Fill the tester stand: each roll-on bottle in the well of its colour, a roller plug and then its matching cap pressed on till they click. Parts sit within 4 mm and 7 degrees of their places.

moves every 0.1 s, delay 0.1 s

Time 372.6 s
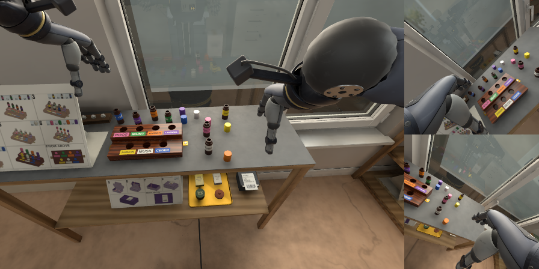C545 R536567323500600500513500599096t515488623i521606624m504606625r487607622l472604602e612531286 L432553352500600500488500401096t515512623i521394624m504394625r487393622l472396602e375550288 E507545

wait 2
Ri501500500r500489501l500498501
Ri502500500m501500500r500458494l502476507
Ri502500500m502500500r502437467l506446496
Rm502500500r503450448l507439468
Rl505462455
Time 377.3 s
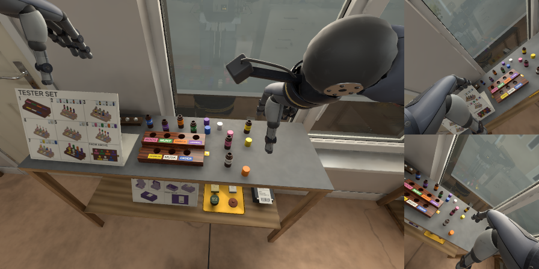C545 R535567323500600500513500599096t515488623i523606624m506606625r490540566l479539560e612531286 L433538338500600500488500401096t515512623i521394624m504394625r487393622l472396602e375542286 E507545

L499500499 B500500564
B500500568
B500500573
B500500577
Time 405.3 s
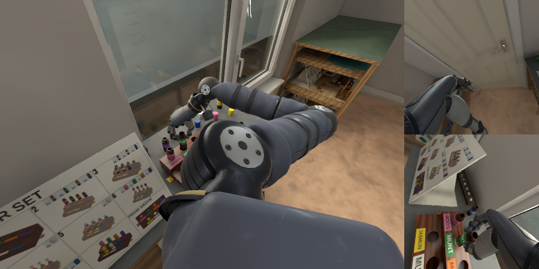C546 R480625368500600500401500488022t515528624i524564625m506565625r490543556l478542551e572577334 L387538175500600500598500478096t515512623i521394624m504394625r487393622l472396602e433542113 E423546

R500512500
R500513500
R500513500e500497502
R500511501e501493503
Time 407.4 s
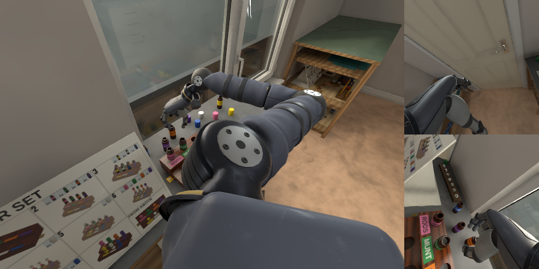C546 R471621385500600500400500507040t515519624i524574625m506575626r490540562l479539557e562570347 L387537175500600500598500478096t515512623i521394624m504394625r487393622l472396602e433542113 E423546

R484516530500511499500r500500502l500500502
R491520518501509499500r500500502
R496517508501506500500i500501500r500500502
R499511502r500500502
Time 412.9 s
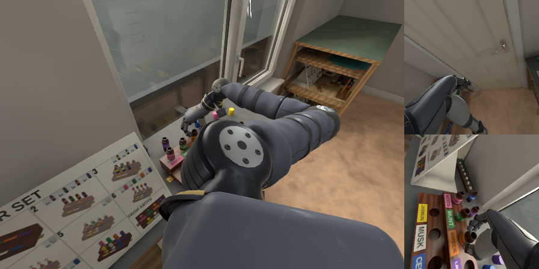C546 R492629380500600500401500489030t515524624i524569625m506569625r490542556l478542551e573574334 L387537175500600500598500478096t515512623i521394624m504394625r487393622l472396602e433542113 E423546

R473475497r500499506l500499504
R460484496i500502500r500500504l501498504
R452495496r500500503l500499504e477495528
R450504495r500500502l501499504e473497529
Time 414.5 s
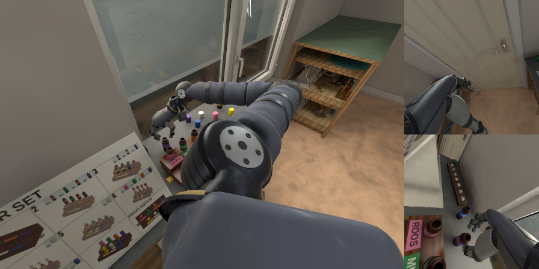C546 R460635377500600500401500489034t515522624i524571625m506571625r490540566l479539559e555569354 L387538175500600500598500478096t515512623i521394624m504394625r487393622l472396602e433542113 E423546

R500515500t500504500i500496500m500495500
R500509500t500504500i500496500m500499500
R500504500t500499500i500496500m500501500
Ri500496500
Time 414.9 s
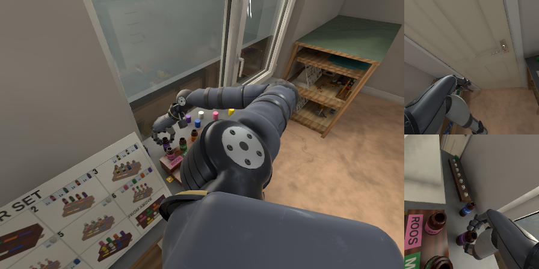C546 R460642377500600500401500489026t515526624i524566625m506567626r490540566l479539559e554570354 L387538175500600500598500478096t515512623i521394624m504394625r487393622l472396602e433542113 E423546

Rt500504499i499499500m500497499
Rt501512498i499497499m500494498r500500498l500501499
Rt501513497i499497499m500494498r500500497l501500497
Rt501513497i499494498m500494498l501500497
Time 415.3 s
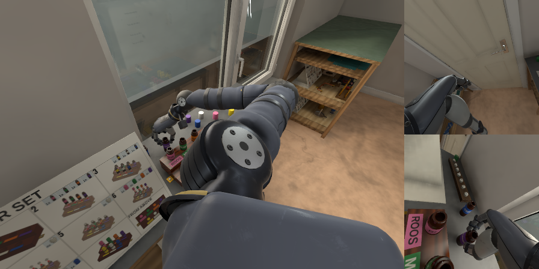C546 R460642377500600500401500489024t515527624i524565625m506566625r490540565l479539559e554570354 L387538175500600500598500478096t515512623i521394624m504394625r487393622l472396602e433542113 E423546

R501498500t501513497m500493498r500500497l501500497
R501488500r500500497
R501475500500501500500l500500498
R507463502500504500500r500500497l500500498
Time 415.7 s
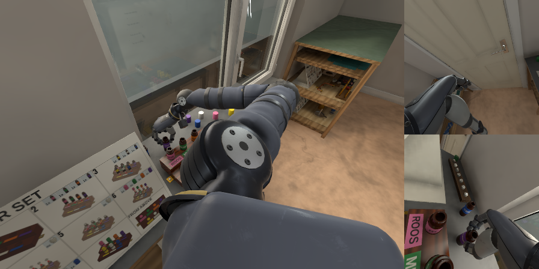C546 R461638377500600500401500489023t515527624i523565625m507566625r490540561l479539555e555569353 L387538175500600500598500478096t515512623i521394624m504394625r487393622l472396602e433542113 E423546

R515455505500507500500e518500486
R524455508500508500500t501515496i499493498m499492497r500501497l500501498
R532460511500508500500t501517495i499492498
R540468514500508500500t501519494i499491497m499491496
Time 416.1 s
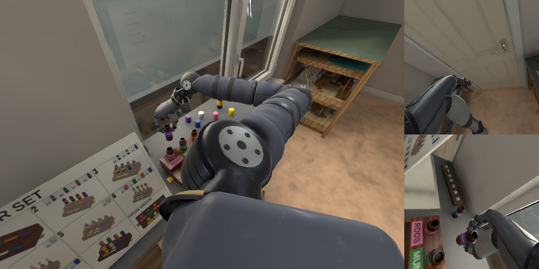C546 R468620380500600500400500499023t515528624i523565625m506566625r491540558l479540553e564569346 L387538175500600500598500478096t515512623i521394624m504394625r487393622l472396602e433542113 E423546

R545476516500508500500r499501499l500501499e521504476
R548486517500508500500
R548495517500508500500r499501499l500501499
R546508516499508499500
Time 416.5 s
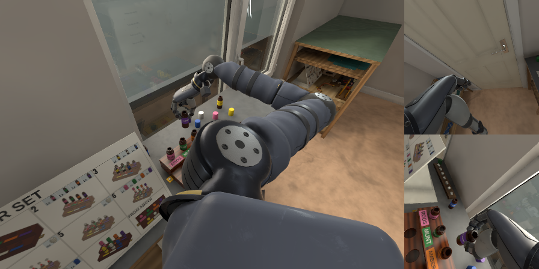C546 R488611387499600500401499511022t515528624i524565625m506565625r490541557l478541552e573571335 L387538175500600500598500478096t515512623i521394624m504394625r487393622l472396602e433542113 E423546

R540520514499508499500
R527527510500506500500r500502499e506511486
R514527506501504500500e502512491
R505519502e500508496
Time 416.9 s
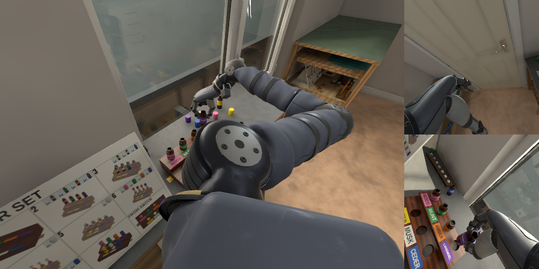C546 R502620392499600500402500521022t515528624i524565625m506565625r490543556l478541551e576574329 L387537175500600500598500478096t515512623i521394624m504394625r487393622l472396602e433542113 E423546

R502511500500502499500t501516495i499493498m500492497
Rt500514496m500493497
R499500499500500500500t500512497i499495499m500494498
hold
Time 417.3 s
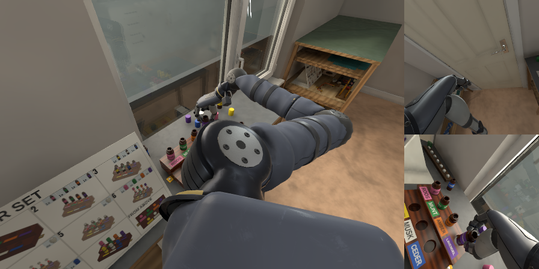C546 R503624392500600500403500523022t514528624i524565625m506566625r490543556l478541551e576575328 L387537175500600500598500478096t515512623i521394624m504394625r487393622l472396602e433542113 E423546

hold
R500500500
hold
R500500500
R499503500
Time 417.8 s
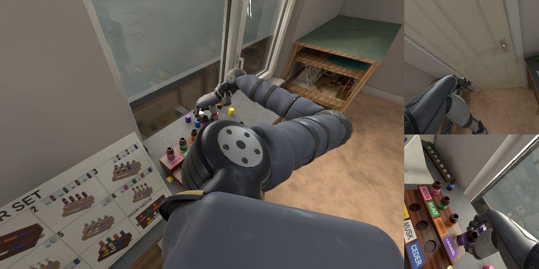C546 R503624392500600500403500523023t514528624i523565625m506566625r490543556l478541551e576575328 L387537175500600500598500478096t515512623i521394624m504394625r487393622l472396602e433542113 E423546

R499508500
R499511500
R500512500
R500513499
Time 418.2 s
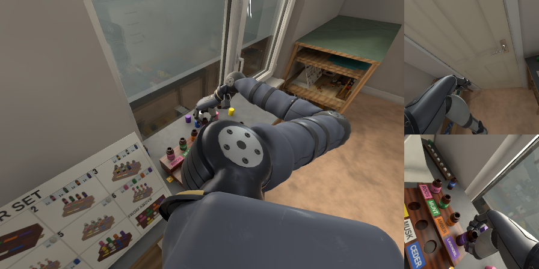C546 R503629392500600500403500523023t514528624i523565625m506566625r490543556l478541551e576576328 L387537175500600500598500478096t515512623i521394624m504394625r487393622l472396602e433542113 E423546

R500513499t501514496i499493498m500492497e500499500
R500510500t501516496i499492498m500491497e501494502
R500507500t501518494i499491497e501493502
Rt500512497i500494499m500493498e501495501
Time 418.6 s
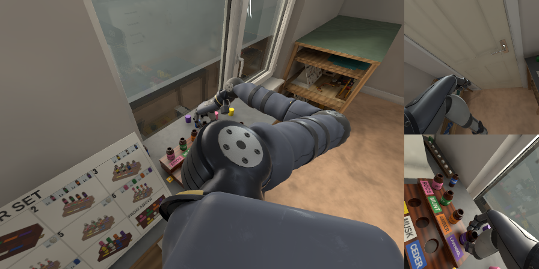C546 R503633392500600500403500523022t514528624i523565625m506566625r490543556l478541551e576575329 L387538175500600500598500478096t515512623i521394624m504394625r487393622l472396602e433542113 E423546

hold
hold
Ri499495498
Rt501510498i499496499m500495498
Rt500503499i500499499m500498499
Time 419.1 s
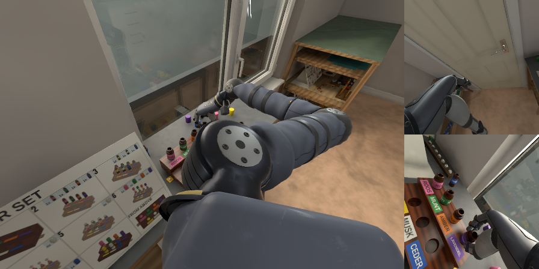C546 R503633392500600500403500523023t514527624i524565625m506566625r490543556l478541551e576574329 L387538175500600500598500478096t515512623i521394624m504394625r487393622l472396602e433542113 E423546

R500499500t500499500i500501500m500501500
R500498500t500498500i500502500m500502500
R500495500t500497500i500503500m500503500
R500485500t500496500i500504500m500504500
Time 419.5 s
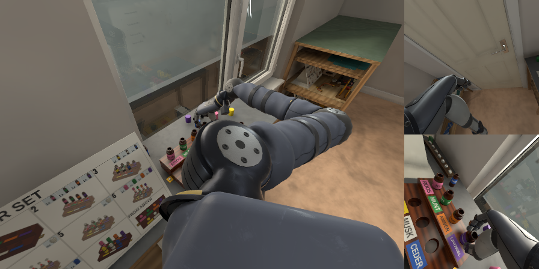C546 R503633392500600500403500523027t514525624i524567625m506568625r490543556l478541551e576574329 L387538175500600500598500478096t515512623i521394624m504394625r487393622l472396602e433542113 E423546

R501476502500501500500t501494500i500508500m500507500r500498504l500500503
R505473514500506500500r500499503l500499503
R509476527500511500500r500498507l501498506
R513485539500515500500r500499504
